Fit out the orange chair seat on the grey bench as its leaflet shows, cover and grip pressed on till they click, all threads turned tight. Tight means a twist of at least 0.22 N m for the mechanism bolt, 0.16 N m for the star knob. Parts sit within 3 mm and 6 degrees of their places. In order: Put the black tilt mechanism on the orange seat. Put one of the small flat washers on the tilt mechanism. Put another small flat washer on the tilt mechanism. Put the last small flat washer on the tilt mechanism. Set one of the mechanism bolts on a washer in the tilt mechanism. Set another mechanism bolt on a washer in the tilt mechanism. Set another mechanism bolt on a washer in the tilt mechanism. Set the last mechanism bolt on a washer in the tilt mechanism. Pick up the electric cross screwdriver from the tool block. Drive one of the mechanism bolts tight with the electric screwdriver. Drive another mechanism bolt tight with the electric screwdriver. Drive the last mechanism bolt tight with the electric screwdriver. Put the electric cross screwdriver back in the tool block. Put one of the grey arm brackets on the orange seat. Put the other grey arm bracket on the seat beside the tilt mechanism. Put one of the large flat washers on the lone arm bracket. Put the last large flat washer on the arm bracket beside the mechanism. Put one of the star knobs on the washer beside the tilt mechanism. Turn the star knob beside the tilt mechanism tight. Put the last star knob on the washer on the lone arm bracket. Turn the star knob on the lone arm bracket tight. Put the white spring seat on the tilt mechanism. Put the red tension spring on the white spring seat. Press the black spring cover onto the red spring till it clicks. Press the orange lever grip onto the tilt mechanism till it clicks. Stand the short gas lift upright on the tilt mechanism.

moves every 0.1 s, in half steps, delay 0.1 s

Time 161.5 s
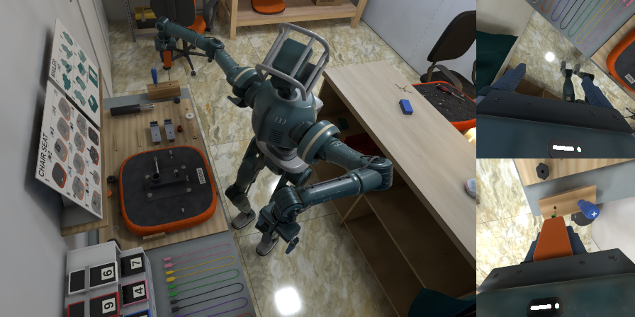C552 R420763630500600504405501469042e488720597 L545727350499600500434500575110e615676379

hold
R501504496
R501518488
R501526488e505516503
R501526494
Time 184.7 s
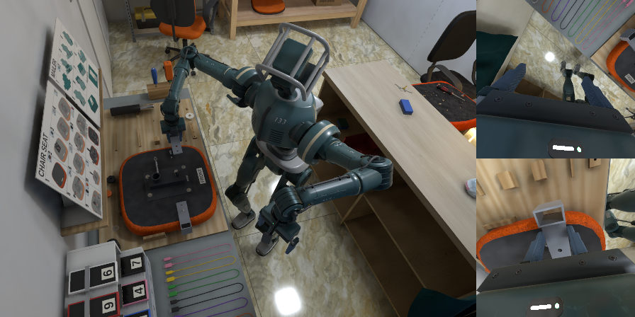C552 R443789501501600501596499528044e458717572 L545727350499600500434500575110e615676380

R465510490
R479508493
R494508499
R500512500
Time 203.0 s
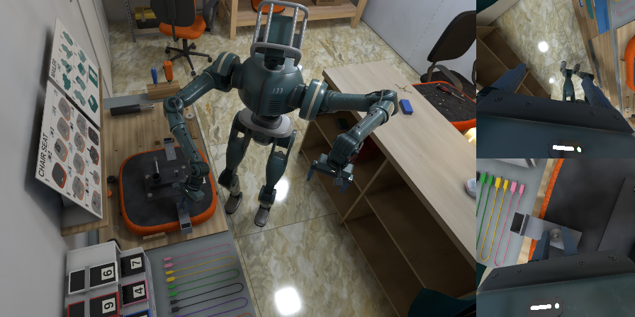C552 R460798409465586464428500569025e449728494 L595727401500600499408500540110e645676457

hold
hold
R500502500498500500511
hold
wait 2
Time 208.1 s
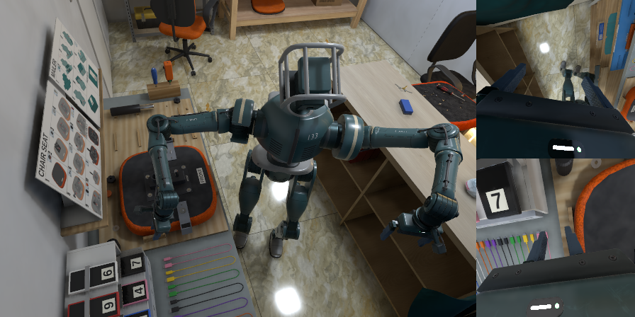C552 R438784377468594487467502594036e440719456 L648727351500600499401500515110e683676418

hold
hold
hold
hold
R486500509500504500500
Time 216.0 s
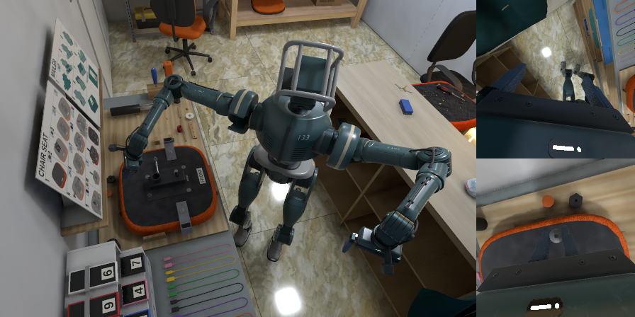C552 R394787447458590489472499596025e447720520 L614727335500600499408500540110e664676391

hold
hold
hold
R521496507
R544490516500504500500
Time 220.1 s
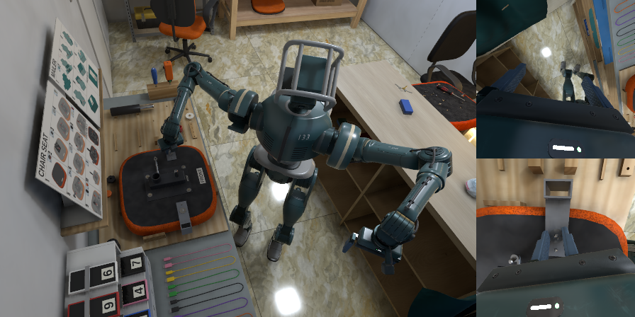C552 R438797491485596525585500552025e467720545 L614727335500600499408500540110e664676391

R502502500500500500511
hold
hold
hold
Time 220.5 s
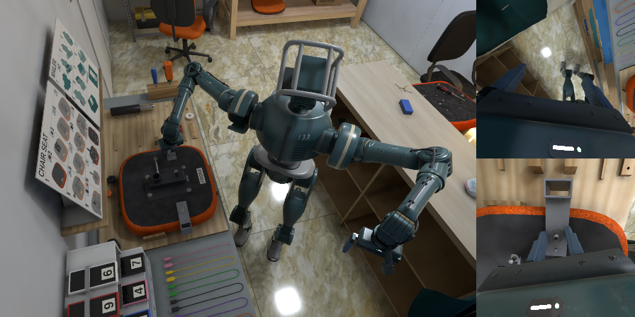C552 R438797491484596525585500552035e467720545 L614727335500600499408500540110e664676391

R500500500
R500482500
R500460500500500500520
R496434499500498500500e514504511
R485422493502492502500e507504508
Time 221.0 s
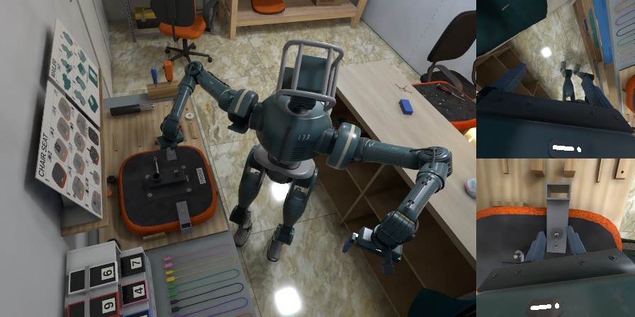C552 R438791491485596525585500552045e468720546 L614727335500600499408500540110e664676391

R454446476506472510500e483500486
R421480458511450517500
R403504446512440521500
R402514444511438523500
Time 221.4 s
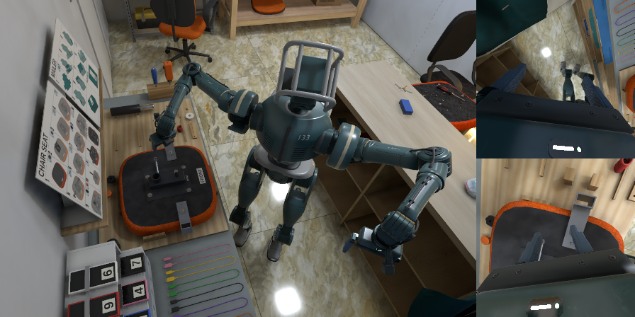C552 R426782485470592524569503572056e465720543 L614727335500600499408500540110e664676391

R404520444511438523500
R400522444512438521500
R396526443512440521500
R394528442510446521500
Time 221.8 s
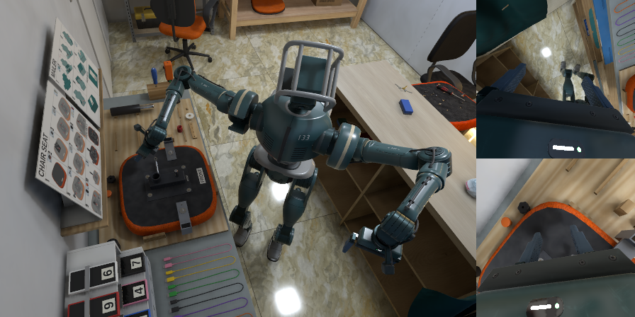C552 R404786473448584513529503596056e457718534 L614727335500600499408500540110e664676391

R395534447509456516500
R398538453506466511500
R404540463503480505500
R418542474500492498500
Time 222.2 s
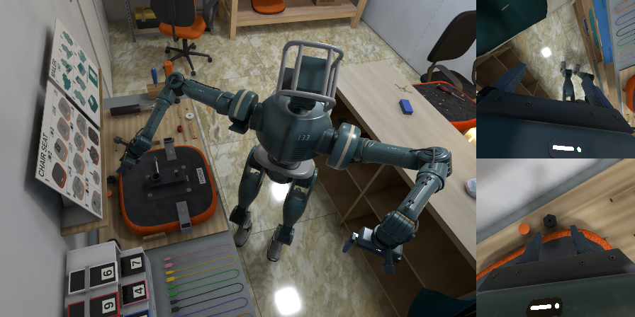C552 R382794462438578501499498600056e449719523 L614727335500600499408500540110e664676391

R444542484499498484500
R470538489500500473500
R487532493500500469500
R498526498500500471500
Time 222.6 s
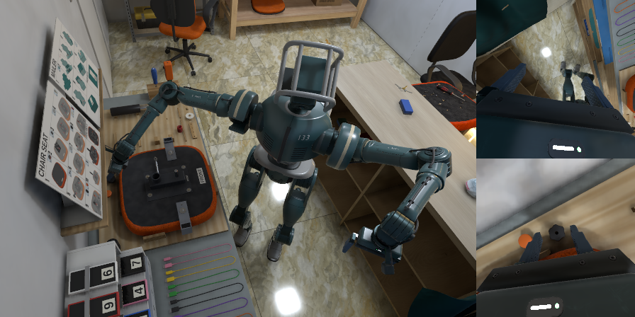C552 R371802459450586500498498600056e444722510 L614727335500600499408500540110e664676391

R502514500499500484500
R502504500
hold
hold
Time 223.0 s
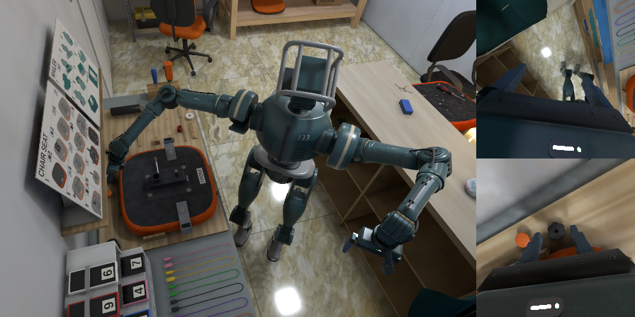C552 R371805459459591500497498600056e443723506 L614727335500600499408500540110e664676391

R498516500501500496500
R496532499500500492500
R494538501500500490500e495504468
R494534501500500492500
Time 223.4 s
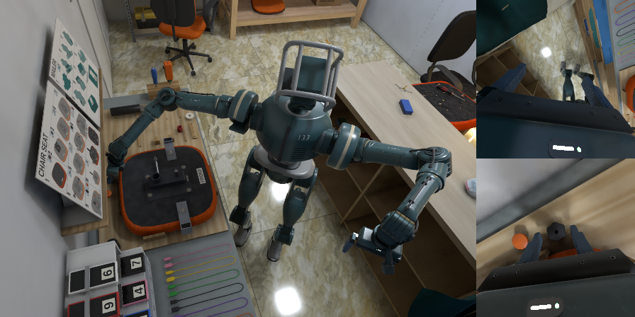C552 R371810459463593501497498600056e442725503 L614727335500600499408500540110e664676391

R494524499499500494500
R498520500
R498510500500500498500
R500504500
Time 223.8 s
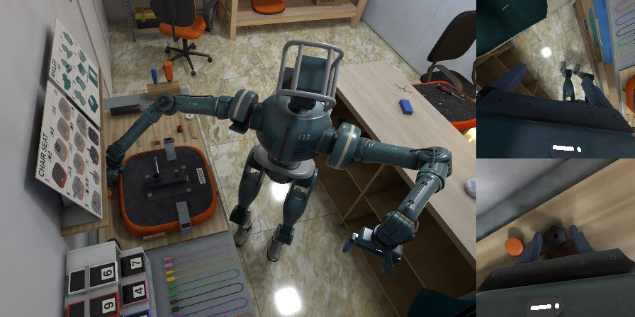C552 R370815459466594500497499600056e441726497 L614727335500600499408500540110e664676391

hold
R500500500500500500460
R500500500500500500460
R500500500500500500460
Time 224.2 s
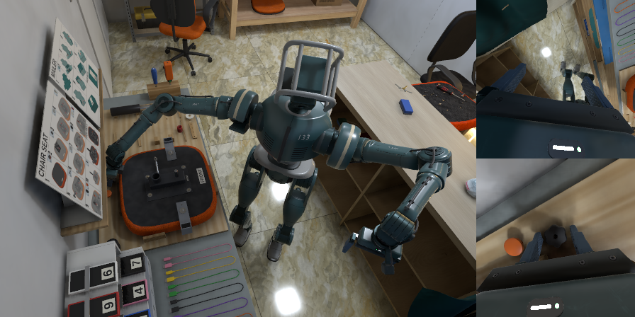C552 R370815459467594501497498600050e441727497 L614727335500600499408500540110e664676391

R500500500500500500460
R500500500500500500490
R500500500500500500490
R500500500500500500490
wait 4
R502492500500500502500
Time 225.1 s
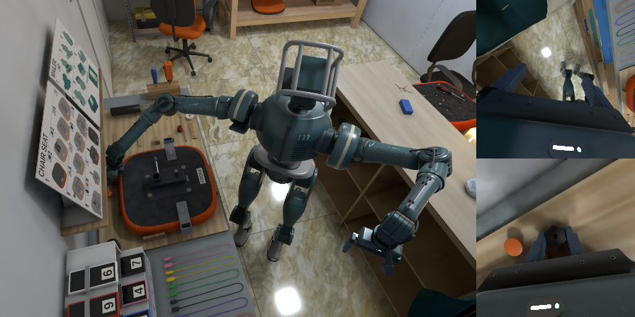C552 R370815459467594501497499600039e441727497 L614727335500600499408500540110e664676391

R504484501499500504500
R504470499500500508500
R506458499501500513500
R504452501500500520500
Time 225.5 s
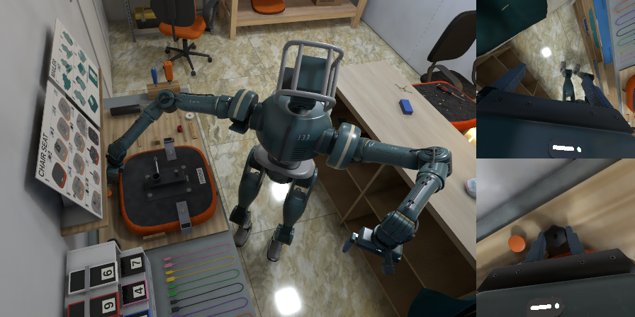C552 R371810458462593501497498600039e441725500 L614727335500600499408500540110e664676391

R500454502500500529500
R500456502499500533500
R508456502500500531500
R530450502500498520500
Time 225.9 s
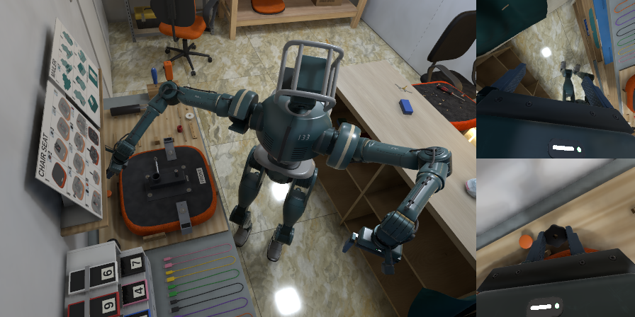C552 R371800459444583500498498600039e444722510 L614727335500600499408500540110e664676391

R554446495500496510500
R576456469502490498500
R588470441504482491500
R585484428504478489500
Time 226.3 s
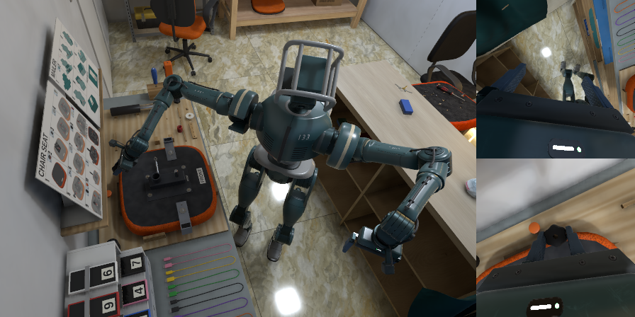C552 R385790454439580497492497600039e447720519 L614727336500600499408500540110e664676391

R577492429503480488500
R557496445502484490500
R539498461502488492500
R521500480
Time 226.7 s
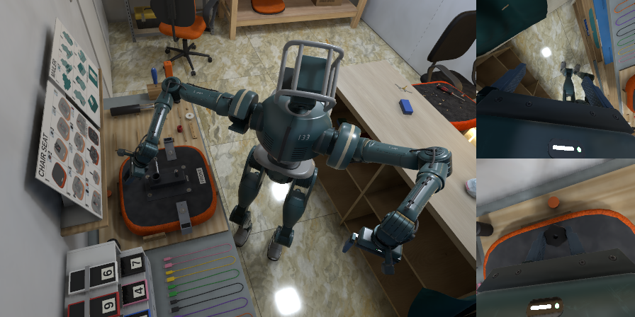C552 R399788441446584491478497598039e446720516 L614727335500600499408500540110e664676391

hold
hold
hold
B500500497
B499499488
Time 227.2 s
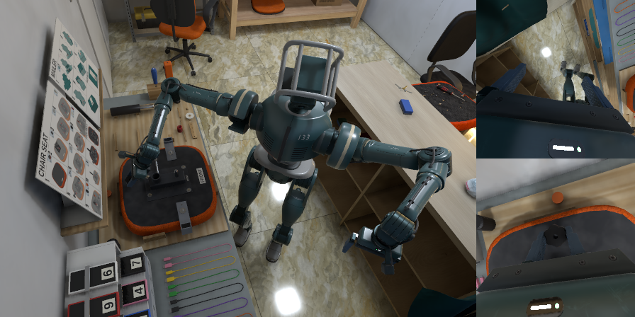C552 R401788439448585490477497597039e445720514 L614727335500600499408500540110e664676391

B499498475
B499498461
B498497450
B497496440
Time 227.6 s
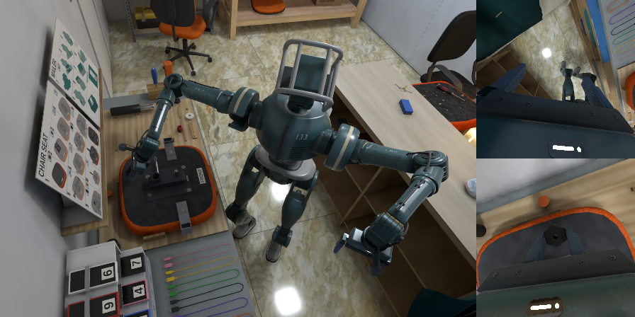C552 R398788452447585494484497599039e448720524 L603727334500600499411500547110e658676386

B497496433
B497496429
B497496426
B496496426
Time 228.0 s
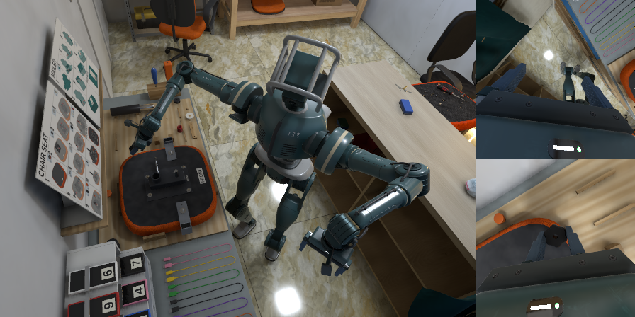C552 R396788489447585505504497600039e459720550 L574727333500600500422500563110e638676373

B496496428
B497496435
B498496443
B498497452
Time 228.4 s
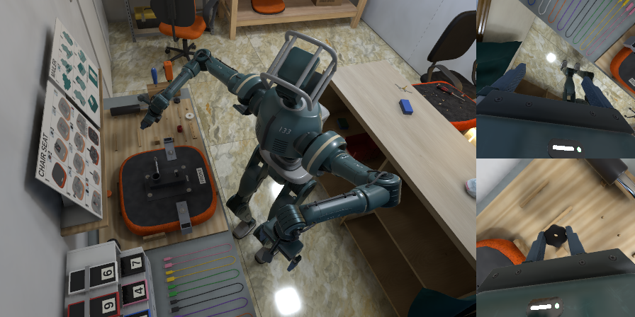C552 R403788530449585516525497597039e477720576 L542726339500600500438500578110e613676364

B499498462
B499499476
B499499489
hold
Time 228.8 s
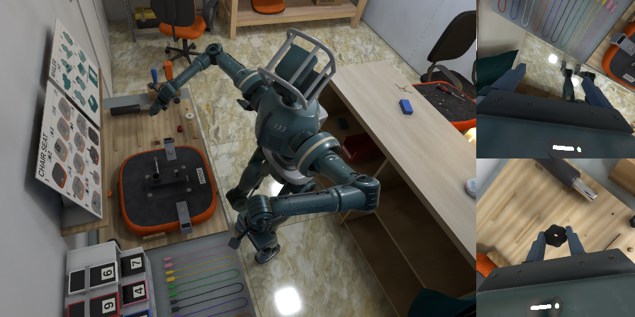C552 R410788551451585522536497593039e489720587 L526727344500600500448500585110e599676362

hold
hold
hold
hold
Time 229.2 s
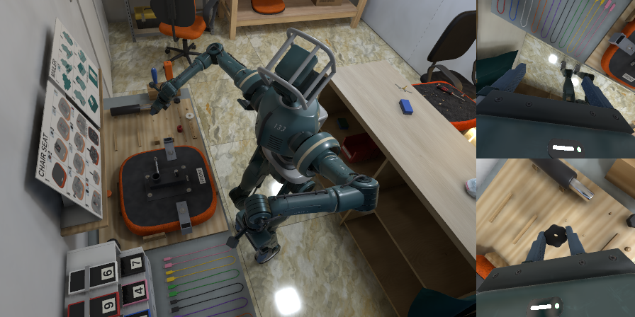C552 R410788552452585522537497593039e490720588 L525727345499600500448500585110e599676362

R508498483500496498500
R516496463499494496500
R528492438497490493500
R536490420498486491500
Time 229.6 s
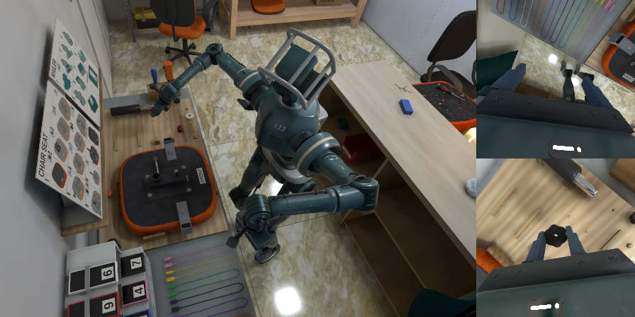C552 R412787546453586520534496594039e489720587 L525727345499600500448500585110e599676362

R541490406498482491500
R545490397496480489500
R547488398496482489500
R548488394496482489500
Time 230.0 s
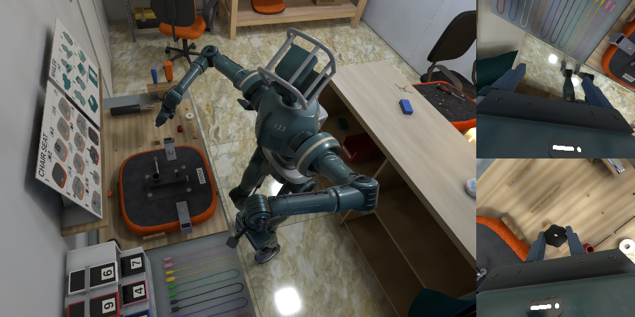C552 R422785525457589512521497598039e483721583 L525727345499600500448500585110e599676362

R547488396496480489500e451496453
R547488398496480489500e454496449
R543488405496482489500
R538492418498486491500
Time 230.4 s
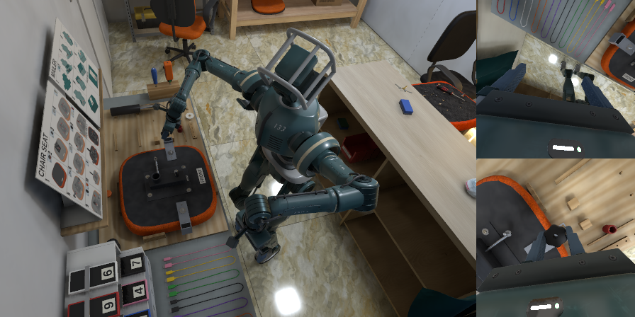C552 R432782502463593504506498600039e473721573 L525727345499600500448500585110e599676362

R528492436497488493500
R520496457499492496500
R511498478498496498500
hold
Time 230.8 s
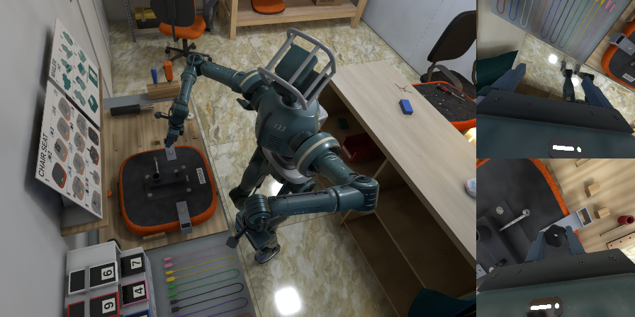C552 R438781490467594500499499600039e467722564 L525727345499600500448500585110e599676362

hold
hold
R498512500
R498524500
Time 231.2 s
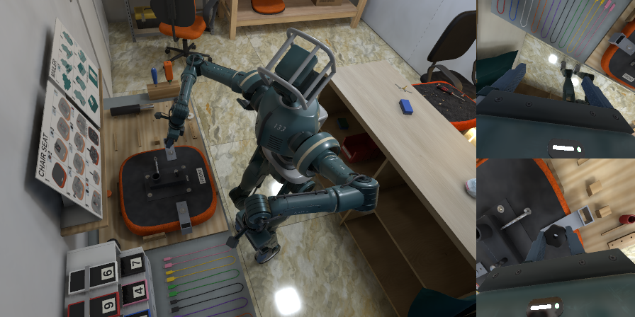C552 R438781490467595500498500600039e466722564 L525727345499600500448500585110e599676362

R500530500
R500530500
R500530502
R500528500
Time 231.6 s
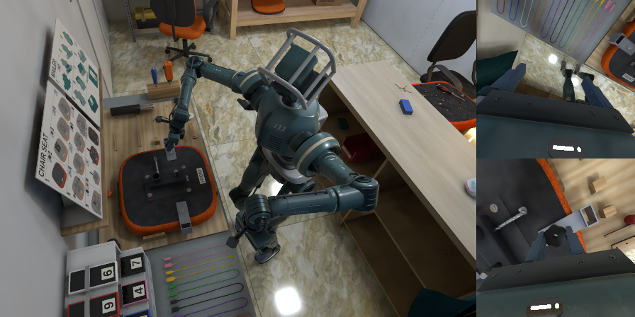C552 R437788490467595500498500600039e466724563 L525727345499600500448500585110e599676362

R500524500
R500520500
R500520500
R500520500
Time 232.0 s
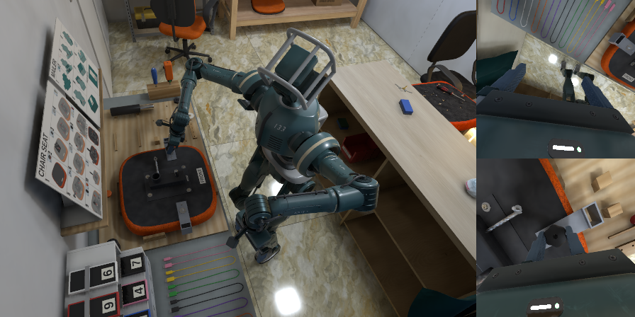C552 R438793490467595500498500600039e466726562 L525727345499600500448500585110e599676362

R500512500
hold
hold
R500502502500500500511
hold
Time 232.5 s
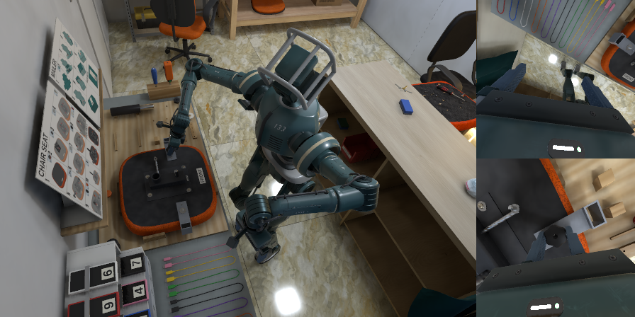C552 R438795490467594500498499600039e466727562 L525727345499600500448500585110e599676362

hold
hold
R500500498501476496500e503486507
R500498498503436488500
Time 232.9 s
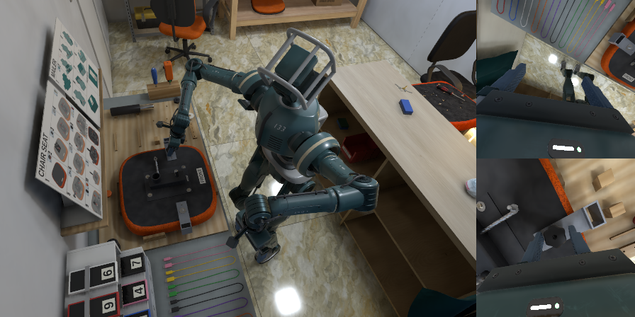C552 R438795490467594500498499600050e466727562 L525727345499600500448500585110e599676362

R500496498505408485500
R502498498507398485500
R502500498511396488500
R502502498513396488500
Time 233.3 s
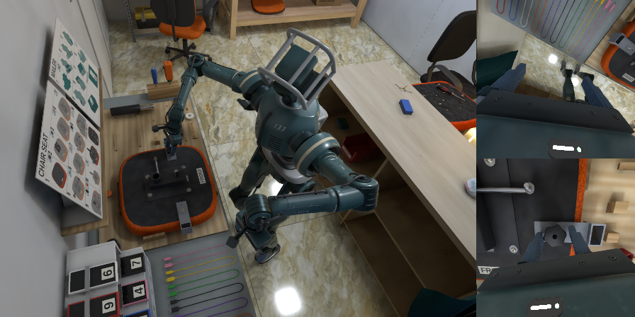C552 R438795490481597488441499581050e468724566 L525727345499600500448500585110e599676362

R502502500516392491500
R502502500517390496500e483494474
R502502502517392498500
R500500502518392502500
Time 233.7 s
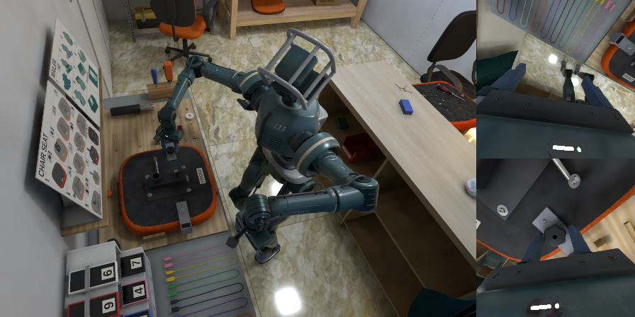C552 R438795490498600491401499515050e466723563 L525727345499600500448500585110e599676362

R500502502515390505500
R500500500507392504500e491492484
R500502500502392500500
R498500500500394500500
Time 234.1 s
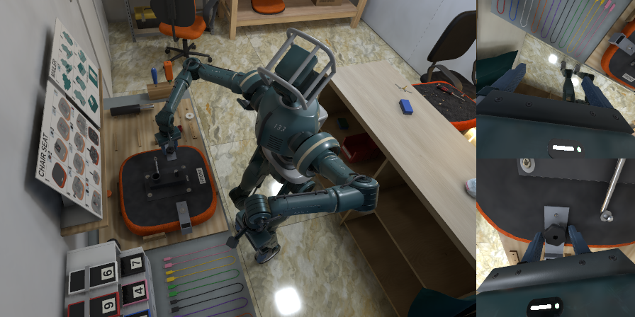C552 R439795490500600501422501437050e463723558 L525727345499600500448500585110e599676362

R500502502500392500500
R500502500500392500500
R500502500500392500500e498494498
R500500500500392500500
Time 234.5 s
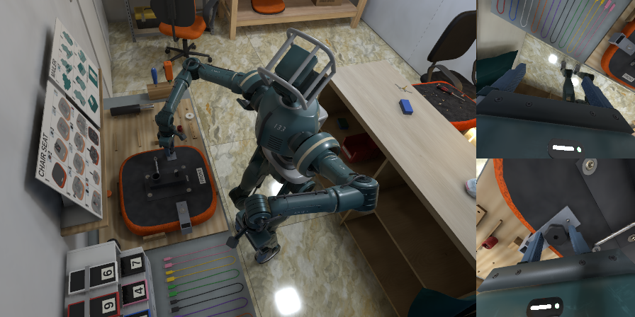C552 R438796490501600501491501400050e463723558 L525727345499600500448500585110e599676362

R500500500500408500460
R500500500500450500460
R500500500500486500460
R500500500500498500463
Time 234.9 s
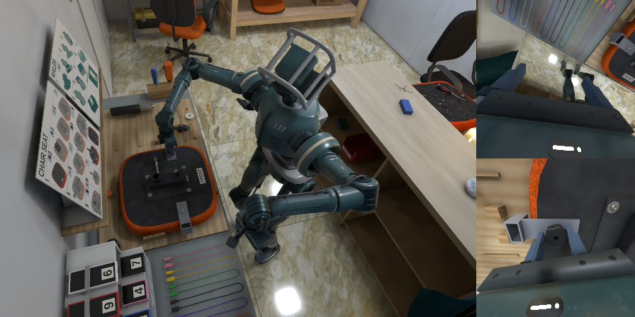C552 R438796490500600501551501414037e463722557 L525727345499600500448500585110e599676362

hold
hold
R500500502500520500500
R500500502500562500500
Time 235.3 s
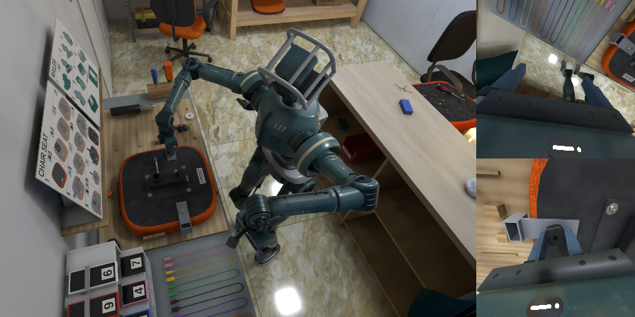C552 R439796490500600501551501414034e463722557 L525727345499600500448500585110e599676362

R500500502500596500500e500498500
R500500502500608500500
R500500502500614500500
R500500502500612500500
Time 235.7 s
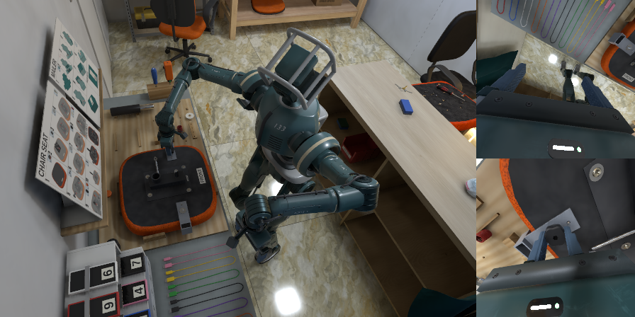C552 R438796490501600501483501401034e463722557 L525727345499600500448500585110e599676362

R500500502500610500500e500500500
R500500500500610500500
R500500500500612500500
R500500500500610500500e500500500
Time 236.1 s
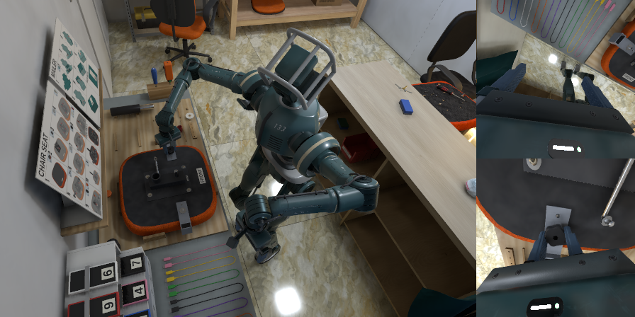C552 R439796490500600500415501447034e463723558 L525727345499600500448500585110e599676362

R498500500500610500500
R498500500500612500500
R498500500500612500500
R498500500500612500500e498496498
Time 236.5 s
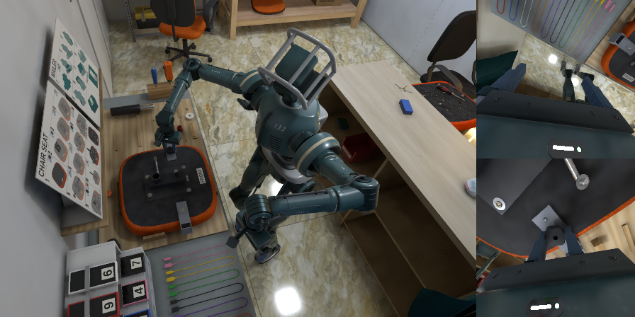C552 R439796490500600500404500526034e463724558 L525727345499600500448500585110e599676362

R498500500500612500500
R498500500500612500500
R498500502500612500500
R496500501500610500500
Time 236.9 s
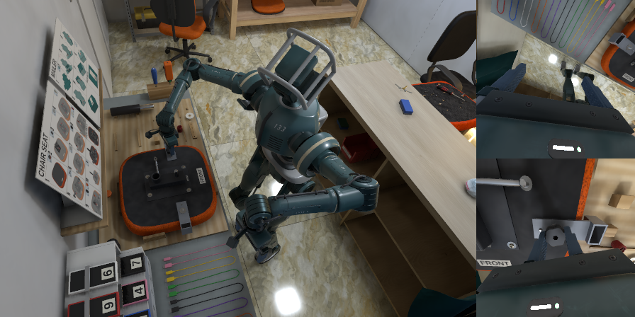C552 R439796490500600500455500589034e463724558 L525727345499600500448500585110e599676362

R496500501500612500500e498496498
R496500501500612500500
R496498501500612500500
R496498501500612500500
